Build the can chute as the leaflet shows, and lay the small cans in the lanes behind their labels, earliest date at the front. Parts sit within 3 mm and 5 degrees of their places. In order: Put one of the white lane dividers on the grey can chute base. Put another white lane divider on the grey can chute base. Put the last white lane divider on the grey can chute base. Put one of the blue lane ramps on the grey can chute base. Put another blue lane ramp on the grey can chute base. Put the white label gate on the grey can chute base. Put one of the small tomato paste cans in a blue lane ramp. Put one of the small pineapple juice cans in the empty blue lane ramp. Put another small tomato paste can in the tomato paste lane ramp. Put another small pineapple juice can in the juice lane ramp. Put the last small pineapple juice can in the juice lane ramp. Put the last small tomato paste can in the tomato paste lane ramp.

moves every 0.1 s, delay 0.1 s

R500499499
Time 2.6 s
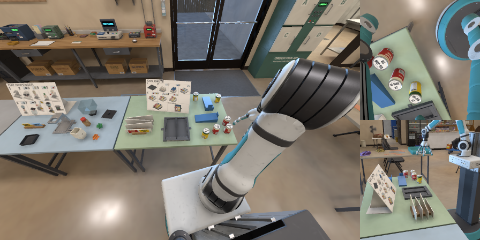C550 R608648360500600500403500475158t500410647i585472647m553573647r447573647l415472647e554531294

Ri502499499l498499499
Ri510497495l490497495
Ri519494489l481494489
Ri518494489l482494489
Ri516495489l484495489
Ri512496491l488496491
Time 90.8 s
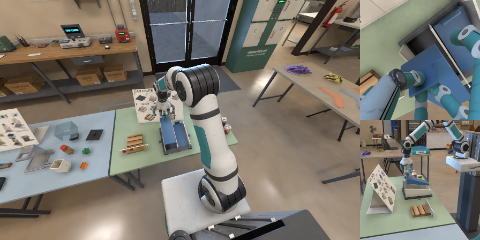C550 R472664400499600500525500403004t500497644i572476645m506512644r493512644l428476646e512547323

Ri517495495l483495495
Ri516495494l483495494
Ri515495494l485495493
Ri511496495l488496494
Ri509497496l491497495
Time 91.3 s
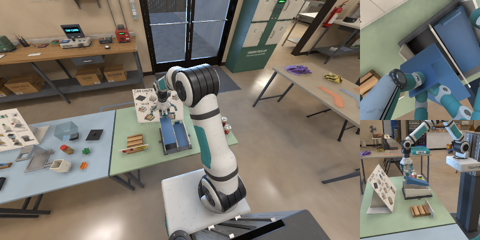C550 R472664400499600500525500403005t500497644i596469638m506513644r493513644l404469637e512547323

hold
hold
hold
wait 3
R501507504500500499500
R501516507500499499500
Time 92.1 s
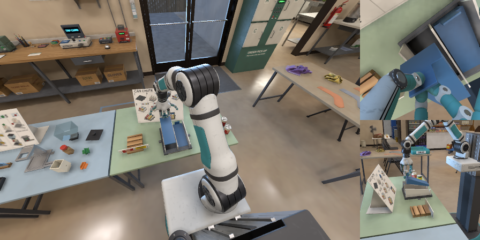C550 R472665401500600500525500403004t500497644i601467636m506513644r493513644l400468636e512548324

R500520505500499499500
R501519501
R501524499
R501530498
R499526499501500497500
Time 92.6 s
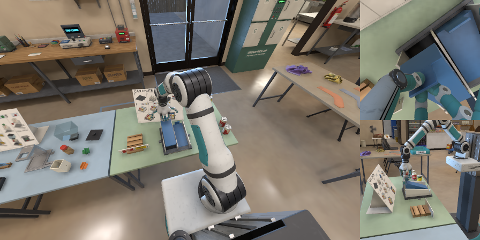C550 R472679402501600500525500403005t500497644i601467636m506513644r493513644l400468636e509554330

R498517498502501495500
R498510498501501496500
R501507498
R502504499500501500500
R502503498500502500500
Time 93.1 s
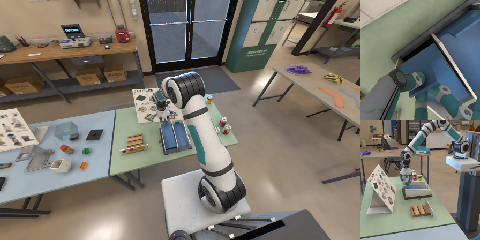C550 R471685402506600502524500403005t500497644i601467636m506513644r493513644l400468636e506558332

R502507499500501502500
R502513501499500503500
R503516503499499504500
R503515503499498504500
R503509501
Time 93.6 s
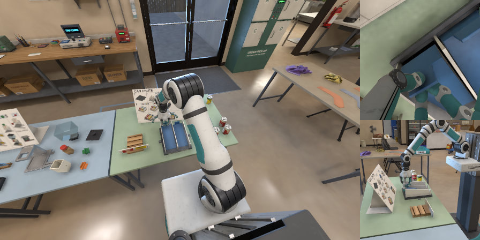C550 R472692403501600501525500403004t500497644i601467635m506512644r493512644l400468636e506561335

hold
hold
hold
R502501498
R501503499
R501505500
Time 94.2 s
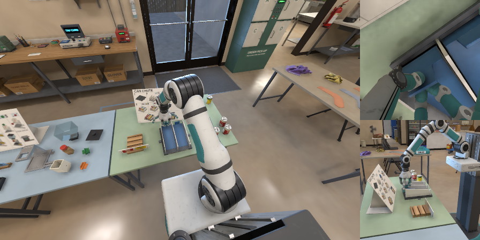C550 R472693403501600501525500403004t500497644i601467635m506512644r493512644l400468636e506562335

R501505500
R502505500
R501504500
R501504500
R501504501
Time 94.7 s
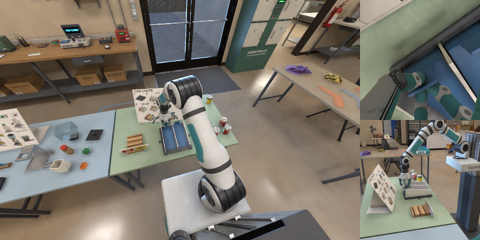C550 R472696404501600500525500403004t500497644i601467636m506512644r493512644l400468636e505564337

R501504501
hold
hold
R501499499
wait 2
Rt500509494i503499498m496492495r504492495l497499499
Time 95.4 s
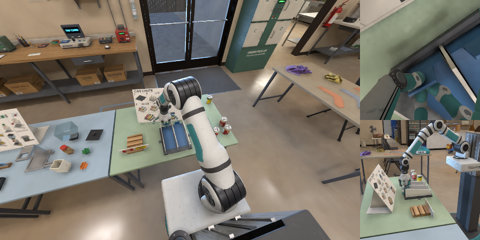C550 R471698405501600500525500403006t500495645i603467635m507513644r493513644l399468635e505566338

R501500499t500499500i501500500m500499500r500499500l500501500
Ri499500500m500501500r500501500l501500500
Rm500501500r500501500
Rt500500499m500501499r499501499
Rt500499500i501500500m501501500r499501500l499499500
Rt500489501i506498498m506505501r495505501l493498498
Rt500483501i508498497m509508502r495505502l491497497
Rt500487501i508498496m507506502l491497496
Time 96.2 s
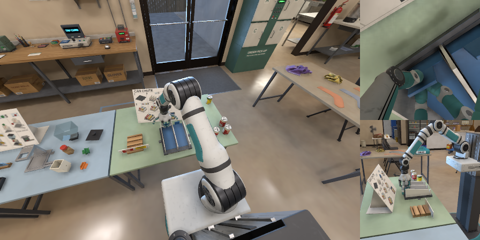C550 R472698405501600500525500403017t500489645i605466634m510516645r490516645l396466635e505566338

R501497500t500494501m503502501r498501501l497499498
R501490500i503499498m500499501l496499497
R501482499i502499498m499498501r500499501
R500477498501503501500m498498500r501498500
R498477496500506500500m498498500r501498500
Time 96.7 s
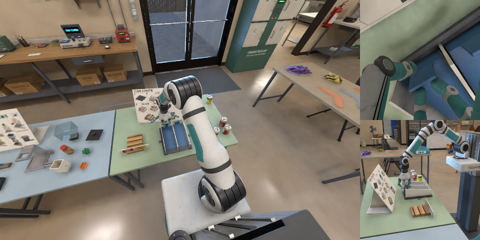C550 R471694405501600501524500403028t500479647i612464630m514519647r487518647l388464630e506562336

R494482492500513500500m498498500
R490487489500519500500m499498500
R488490486500524500500
R487493485500527500500
R485494484500529500500
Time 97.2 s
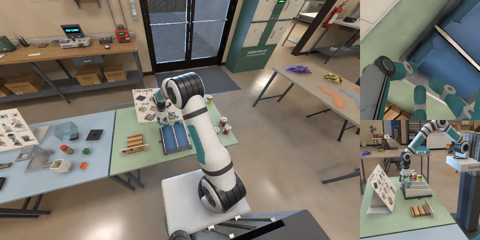C550 R466686400501600501492501400025t500479647i612463629m512517647r488517646l387464629e504557331

R485495484500529500500
R485496484500529501500
R486497484501529501500
R486497484500529500500
R486497484500529500500
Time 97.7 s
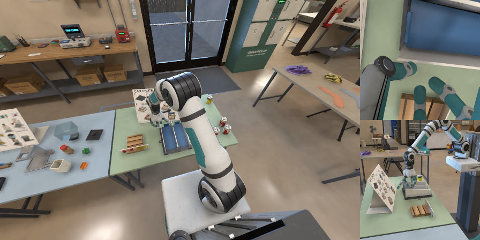C550 R458684392501600501442501419025t500479647i612463629m512517647r488517646l387464629e501555326

R485498484500529500500
R485499484500529501500
R485499484500529501500
R486499484500529500500
R486499484500529500500
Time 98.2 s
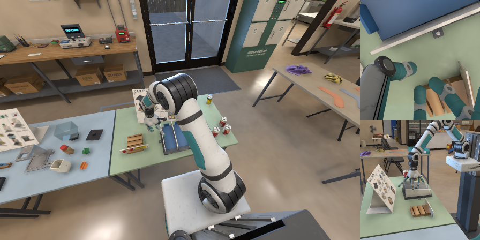C550 R449684383501600501408501460025t500479647i612463629m512517647r488517646l387464629e497554322

R485500485500529501500
R485500485500529501500
R486501484500529500500
R486501484500529500500
R485501484500529501500
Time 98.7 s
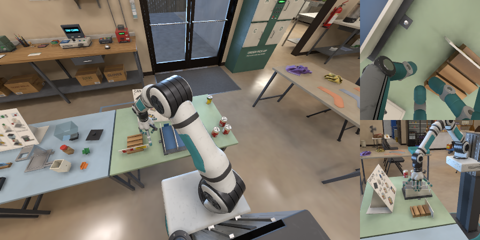C550 R441685375501600500401501513025t500479647i612463629m512517647r488517646l387464629e493555319

R485501484500529501500
R486502484500529500500
R486503484500529500500
R486504484500529501500
R486504484500529501500
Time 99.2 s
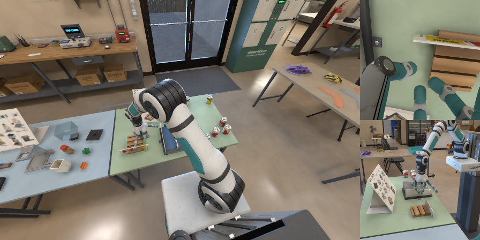C550 R433686368501600500419501558025t500479647i612463629m512517647r488517646l387464629e490556317

R486505484500529500500
R486506485500528500500
R487508485500526501500
R489510488500522501500
R492511490500517501500
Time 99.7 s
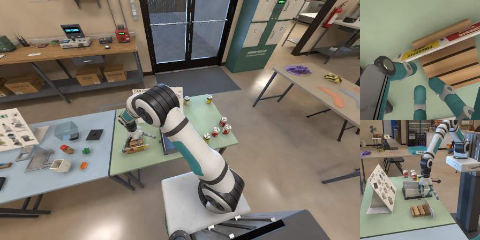C550 R425691359501600500463500593025t500479647i612463629m512517647r488517646l387464629e484559314

R496513494500510500500
R500515497500504500500
R501509499
R501503500
hold
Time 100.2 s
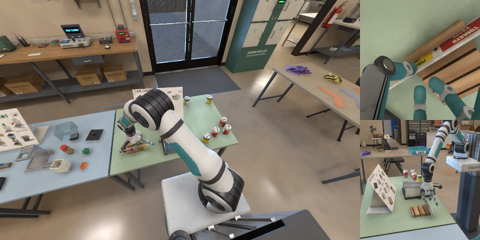C550 R423697357501600500475500597025t500479647i612463629m512517647r488517646l387464629e481562315

hold
R502502497501500501500t500502500m499499500r501499500
R502507496502500501500t500505500m497496500r503496500
R502511497t500505500
R501514499t500505500m497496500r503496500
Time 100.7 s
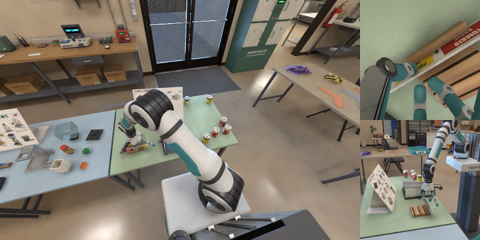C550 R423700357500600501475499597018t500483647i612463629m510514647r490514647l387464629e480563315

R501512499t500505500m497496500r503496500
R501509499t500505500m497496500r503496500
Rt500505500m497496500r503496500
Rt500505500m496495500r503495500
Rt500505500m496495500r504495500
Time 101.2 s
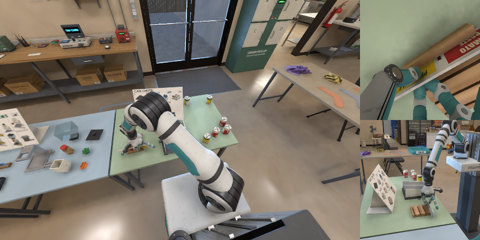C550 R423704357500600502475498597006t500490647i612463629m507509647r493509647l387464629e479566316

Rt500501499m495494501r505494501
Rt500508495i499500502m495493495r505494495l501500501
Rt500516489i497501503m490488488r510488488l504501503
Rt500522484i494502505m487484483r513484483l506502505
Rt500520485i494502505r512484485l506502505
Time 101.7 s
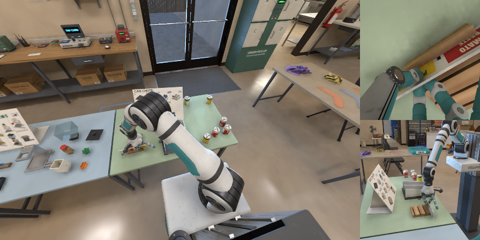C550 R423704357500600502475498597001t500493646i610464632m506507647r494507647l391465633e479566316

R501497499t500519487i494502505r512483486l506502505
R501490499i494502505l506502505
R501480499i494502504l506502504
R501470499i494502504l506502504
R503464499i494502504l506502504
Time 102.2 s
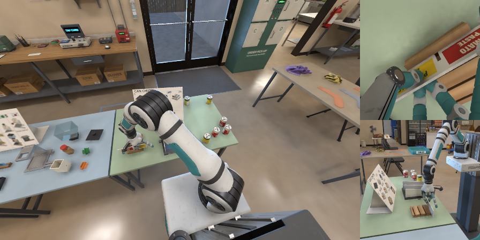C550 R423697357500600502475498597001t500493645i600467639m506508647r494507647l400468639e482561314

R511465500i493502504m488483487l507502504
R522471501t500519487i493502504l506502504
R539476501i493502504r512484487
R554479502i494502503l503501502
R563482502l501500500
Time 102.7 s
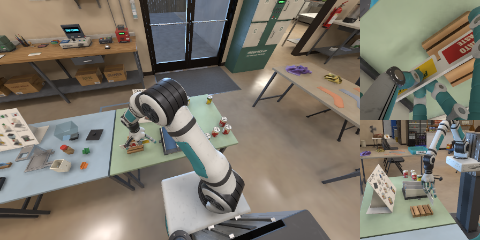C550 R439683357499600502475498597001t500494645i591470644m506508647r494508647l407470644e495548310

R565486502
R566489502499500499500
R567492503l502501501
R567494503
R567496502
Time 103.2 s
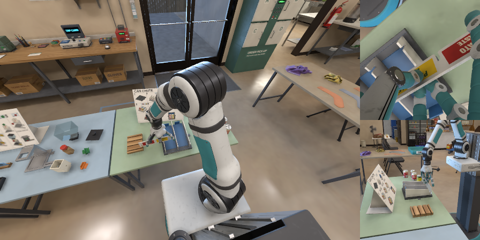C550 R470678359499600501475499597001t500494645i589471645m506508647r494508647l408470644e510539306

R566499502
R563503502
R553508502
R540513502
R523516501
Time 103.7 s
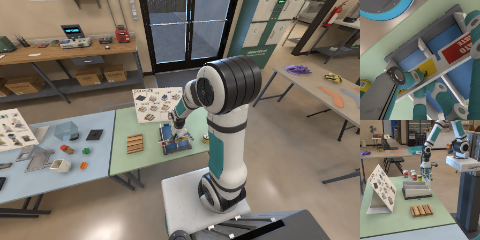C550 R502680360499600501475499597001t500494645i589471645m506508647r494508647l410471645e524534305

R509517500
R502511500
R501503500500500500500
hold
hold
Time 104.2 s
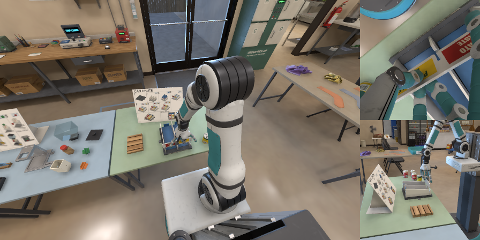C550 R504685360500600500475500597001t500494645i589471645m506508647r494508647l410471645e524536309

hold
R501502499501500501500
R501504499503501503500
R501505498504501503500
R502504499
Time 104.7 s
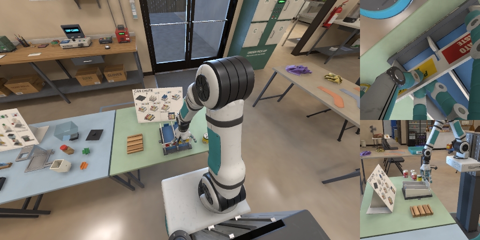C550 R504687360497600504476496597001t500494645i589471645m506508647r494508647l410471645e524536310

R501505499501500501500t500520486m487484486l501500500
R501505500
R501505499
R501505499
R501505499
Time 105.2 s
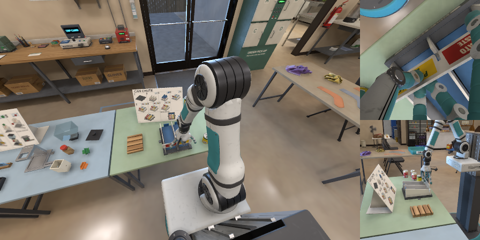C550 R504690360497600505476495597001t500494645i589471645m506508647r494508647l411471645e523538312

R501504499
R501504499
R501505499
R501505500
R501505500
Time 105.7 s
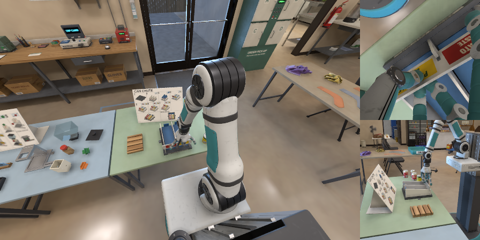C550 R504693360497600505476495597001t500494645i589471645m506508647r494508647l411471645e522539315

R502505499
R502505499m487484487r513485488
R501505499
R501504499
R501504499
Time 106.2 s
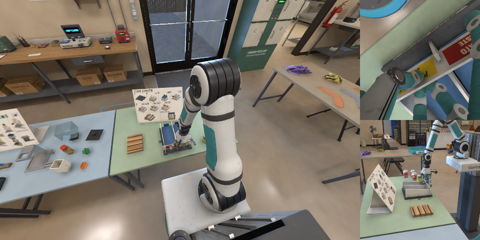C550 R504696360497600505476495597001t500495645i589471645m506508648r494508647l411471645e521541318

R501505499m487483486r513483486
R501505499
R501505499
R501505499
R501505500
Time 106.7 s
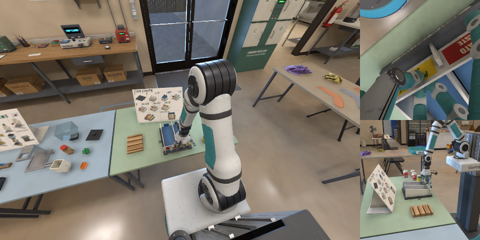C550 R504699360497600505476495597001t500494645i589471645m506508648r494508647l411471645e520543320

R501505500
R501504500
R501502500
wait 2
R501501499t500513492m491489492r509489492
Rt500503498m498497498r502497498
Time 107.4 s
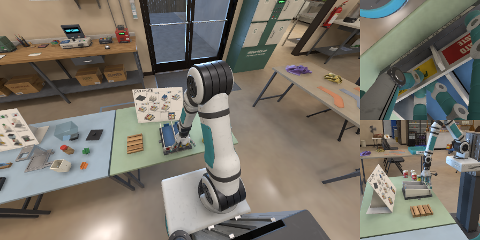C550 R504701360497600505476494597002t500494645i589471645m506509648r494509648l411471645e520544322

Rt500499500m500501500r500501500
hold
Rt500499500m500500499r500500499
Rm500500499r500500499
R501499499t500497499m502502499r498502499
Rt500491500i510497495m504505500r497505500l490497495
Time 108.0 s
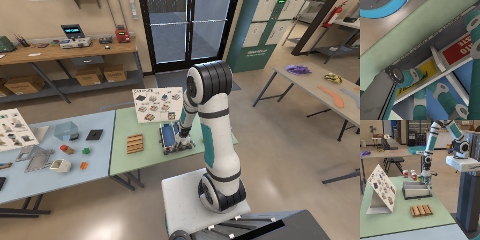C550 R504702360497600505476495597006t500492646i589471645m507510648r493510647l411471645e520544322

Rt500487500i516495491m505507499r495506499l487496492
Rt500491501i518495489m504505500r496505500l485495490
Rt500496501i512496491l487496491
R501498500t500499501i508497493m501502500r499502500l491497493
R501491500t500496501m502504500r497504500l493498494
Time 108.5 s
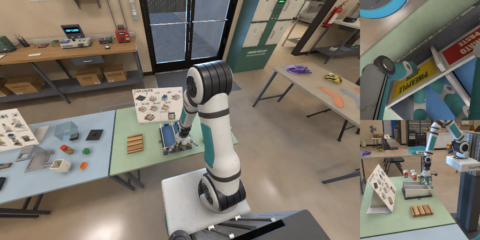C550 R504701360497600505476495597025t500480646i607465634m512516647r488516647l392465633e520544322

R502482500t500492500i505498495m504506500r495506500
R506474501500501499500t500490500i505499495m506508500r494509500
R513472504499503498500t500489500m507509500r493509500
R527474512499505496500t500489500m507510500r493510500l499499499
R541477519498507494500t500490500m506509500r494508500
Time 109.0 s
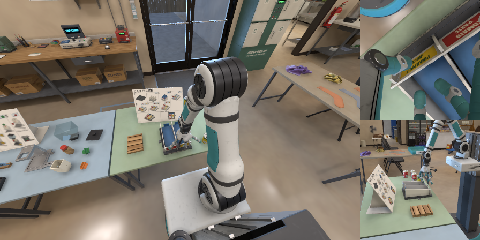C550 R510689363500600504480496598051t500466647i608465634m520527647r480527646l388464629e525538313

R551481523498509492500t500494500r496506500
R556484525498511491500
R558487526498511490500m501501500
R559490526498511490500
R559493527499511490500
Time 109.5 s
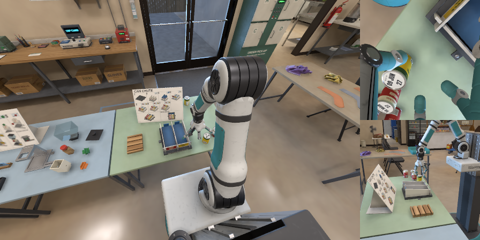C550 R539681375515599499498502600064t500460647i608465634m523533647r476533647l387463629e534538315

R559495527500511490500
R558499526500511489500
R555503524500510489500
R546509520501508491500
R534513515501506493500
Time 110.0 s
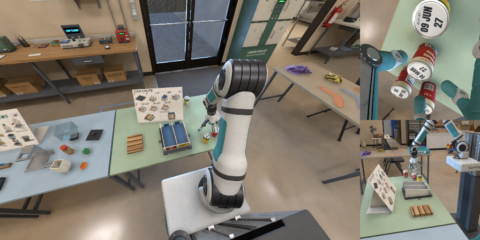C550 R568682388530595494517501599064t500460647i608465634m523533647r476533647l387463629e543545326

R519517508
R507517503
R501511500
hold
hold
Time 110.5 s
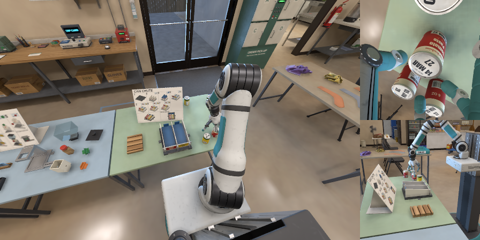C550 R574688391534594493519500598064t500460647i608465634m523533647r476533647l387463629e545550332

hold
hold
hold
R499500499
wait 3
R501503499
R501508498501501500500
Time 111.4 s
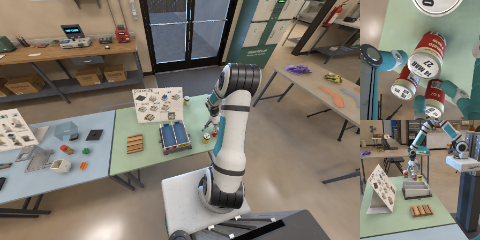C550 R573689391534594493519500598064t500460647i608465634m523533647r476533647l387463629e545550332

R501515498
R500520499
R500524499
R500524500
R500519499
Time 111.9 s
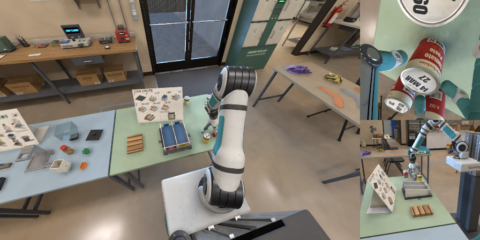C550 R573699390534594494520500598064t500460647i608465634m523533647r476533647l387463629e545556338

R500514499
R500507499
hold
hold
Rt500502500m499498500r501499500
R501500499t500506500m497495500r503496500
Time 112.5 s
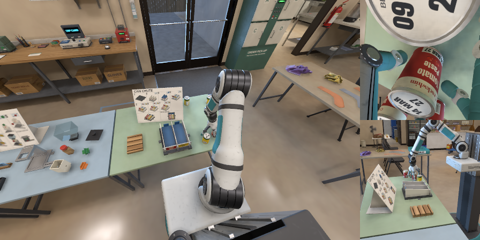C550 R573704390534594494520499598064t500460647i608465634m523533647r476533647l387463629e546559340

Rt500509500m495493500r505493500
Rt500505500m497496500r506491500
Rt500505500m497496500r503496500
Rt500502499m498498499r500500499
Rt500506498i504499497m497496498r502498498l502501502
